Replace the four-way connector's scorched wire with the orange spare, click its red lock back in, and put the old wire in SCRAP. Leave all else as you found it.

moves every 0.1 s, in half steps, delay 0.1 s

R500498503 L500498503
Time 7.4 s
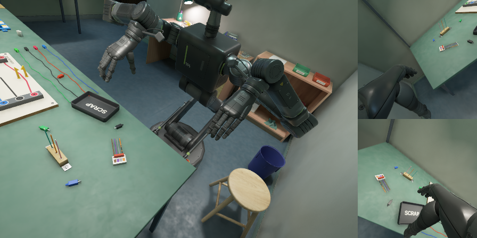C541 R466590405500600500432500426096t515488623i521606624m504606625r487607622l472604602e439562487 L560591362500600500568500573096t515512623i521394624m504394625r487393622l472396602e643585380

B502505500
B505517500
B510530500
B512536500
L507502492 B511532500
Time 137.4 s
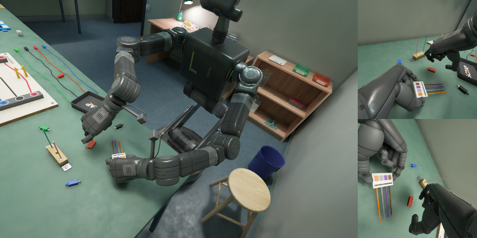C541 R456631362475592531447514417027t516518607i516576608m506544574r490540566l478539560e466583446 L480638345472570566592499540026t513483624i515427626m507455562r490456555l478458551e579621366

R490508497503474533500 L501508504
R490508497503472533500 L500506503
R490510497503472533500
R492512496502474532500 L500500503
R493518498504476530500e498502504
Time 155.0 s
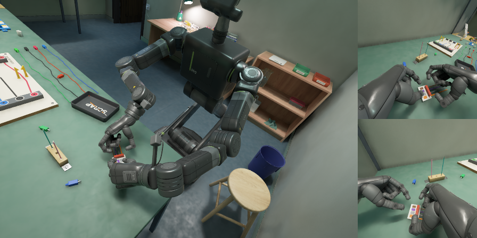C541 R479634348523576440406500465028t516517607i516576607m506544574r490540566l479539560e463613459 L483631338476567570593495537003t515466624i522436626m505460567r490463561l479462556e575613363

Li499503500m500501501
Li499503500r500501501
Lm500501501r500501501l501501501
Lr500501501
Lm500501501r500501501
Lm500501501l501501501
hold
Lm500501501
hold
R500496503500498500500 L501498504
R495494509500494500500e489492509 L497498512500498500500
R491492517500490500500e479490519 L495500522500496500500
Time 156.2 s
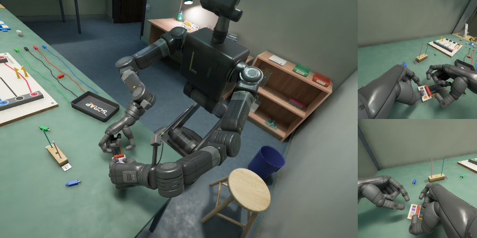C541 R479634348523576440406500465028t516517607i516576607m506544574r490540566l479539560e463613459 L483631338476567570593495537000t515466624i521440626m505463570r491465564l480465558e575613363

R490492523500488500500 L490502533500492500500
R490492523500488500500 L488506540500490500500
R494492515 L488508537500492500500
R496496508500496500500 L492512529500494500500
L498516514
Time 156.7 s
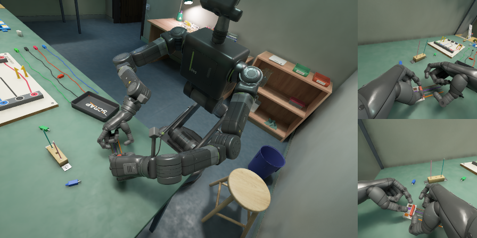C541 R477633352528576442410500457028t516517607i516576607m506544574r490540566l479539560e458611464 L480633346472567569590495543000t515466624i521440626m505463570r491465564l480465558e579620365

L502520503
L503520498
L504522499t498499500
L504530502t494499500
L504538502t492498500i501499500
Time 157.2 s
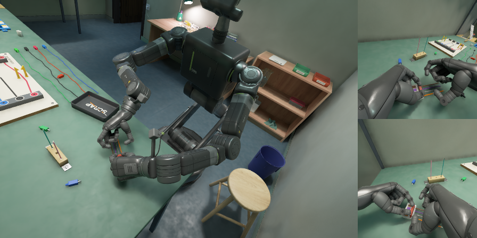C541 R477633352528577442410500456028t516517607i516576607m506544574r490540566l479539560e458611464 L480636346470567569590495543000t519466625i521440626m505463570r491465564l480465558e579621366

L502540503t492499500i500498500
Lt492500500
L501528504t491502500
L499518506
L498506507t491504499e505498496
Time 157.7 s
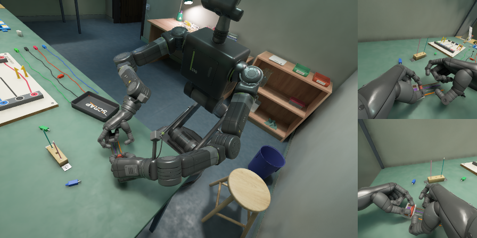C541 R477633352528577442410500456028t516517607i516576607m506544574r490540566l479539560e459611464 L481636346470566569590496543000t522466625i522439626m505463570r491465564l480465558e579622366

L496496508e503494495
L498486507t492499500
L501478502t493497500
L510476487t494497500
L515478473t498498500
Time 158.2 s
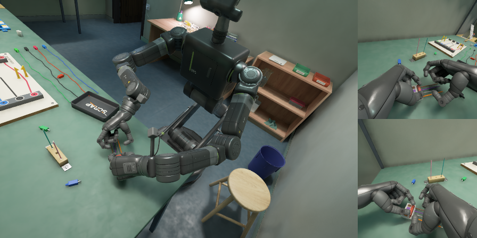C541 R477633352528577442410500456028t516517607i516576607m506544574r490540566l479539560e458611464 L480635346471567569590494543001t514467624i521438626m505463570r491465564l480465558e579620365

L518486465t501500500
L517490466
L511494476t502501500
L506494488
L502496499500500500500
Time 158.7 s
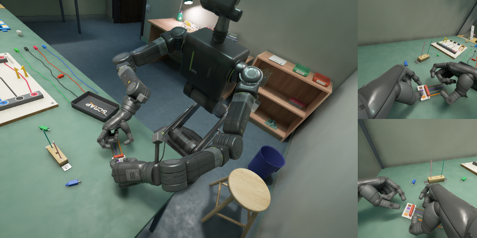C541 R477633352528577442410500456028t516517607i516576607m506544574r490540566l479539560e458611464 L483631338471567569590495543000t513466624i521438626m505463570r491465564l480465558e579616363

hold
hold
R497490505 L504492499
R491478512 L508482497
R480460520 L515464490
R475448527 L519452488
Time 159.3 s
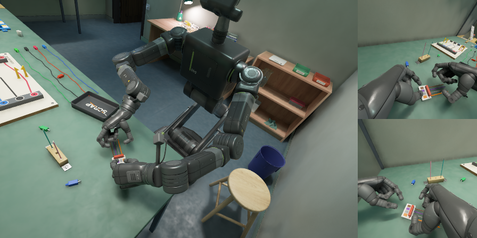C541 R476631353528577442410500456028t516517607i516576607m506544574r490540566l479539560e457610466 L484629337471567569590494543000t514466624i521438626m505463570r491465564l480465558e580615362

R470438534 L525442483
R472434535e473466524 L526440485
R470434534e473462524 L525442483
R471438531 L523444484
R477454526 L519458488
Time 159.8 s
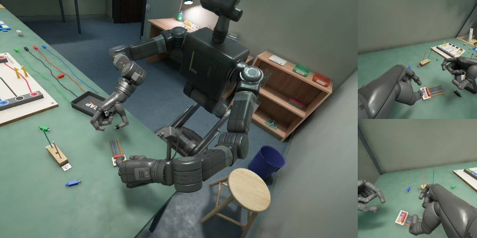C541 R469616361528577442410500457028t516517607i516576607m506544574r490540566l479539560e450602471 L490616333471567569590495543000t514466624i521438626m505463570r491465564l480465558e582608358

R486468518 L512470493
R495482509 L506486498
L503492500
hold
hold
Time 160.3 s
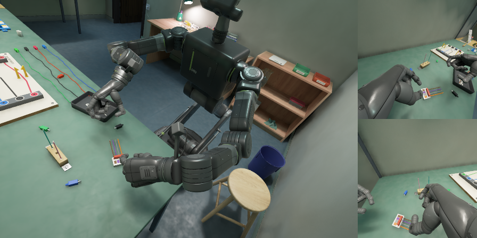C541 R466610363528577442410500456028t516517607i516576607m506544574r490540566l479539560e449600473 L492611331471567569590494543000t514466624i521438626m505463570r491465564l480465558e582606357

hold
hold
hold
hold
hold
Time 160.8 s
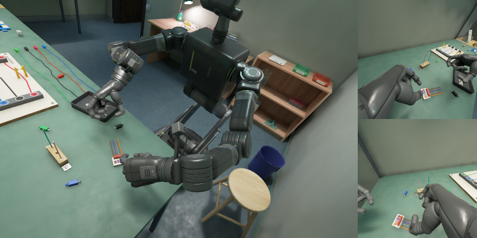C541 R466610363528577442410500456028t516517607i516576607m506544574r490540566l479539560e449600473 L492611331471567569590494543000t514466624i521438626m505463570r491465564l480465558e582606357

hold
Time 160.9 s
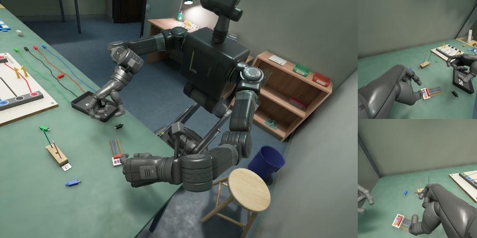C541 R466610363528577442410500456028t516517607i516576607m506544574r490540566l479539560e449600473 L492611331471567569590494543000t514466624i521438626m505463570r491465564l480465558e582606357

hold
R500498503
done
